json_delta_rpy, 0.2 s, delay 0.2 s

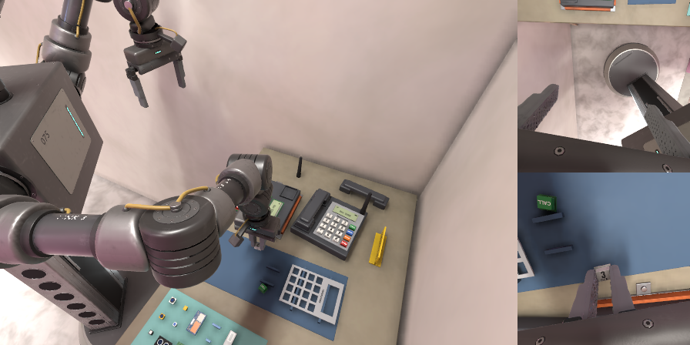R 563 -207 52, 1 0 -100, -84 54 -1, 16. L 376 70 394, 0 0 -100, -76 -65 0, 110. Base. Camera 495 -614 754, 12 69 -71, 98 -19 -1

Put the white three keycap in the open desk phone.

{"right": {"position": {"x": 7.0, "y": 29.8, "z": 1.8}, "rotation": {"roll": 0.8, "pitch": -2.4, "yaw": 19.5}, "grip": 0.13}}
